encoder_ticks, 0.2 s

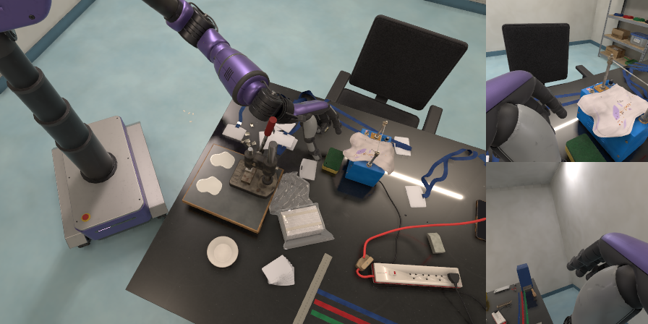R joints 15 24 -26 136 28 -50 58, 632 -16 494, 24 84 -48, 90 -1 43, 168, tips 26 -19 216, 37 182 218, 7 183 219, -22 184 213, -49 181 180. L joints -2 38 11 91 -12 -79 128, 617 990 108, 54 32 -78, 50 -86 0, 86, tips 26 -5 218, 26 -158 220, 11 -76 130, -17 -70 115, -38 -68 104. Torso joints 618. Camera 1115 429 1169, -45 18 -88, 38 93 0
2219,2315,1757,3600,2367,1474,2706,168,26,-19,216,37,182,218,7,183,219,-22,184,213,-49,181,180,2031,2475,2179,3082,1913,1150,3504,86,26,-5,218,26,-158,220,11,-76,130,-17,-70,115,-38,-68,104,618

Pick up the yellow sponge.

2219,2315,1757,3599,2367,1474,2706,168,26,-18,216,37,182,218,7,183,219,-22,184,213,-49,181,180,2042,2473,2173,3064,1909,1159,3505,86,26,-5,218,26,-158,220,11,-76,131,-17,-70,115,-37,-68,104,618
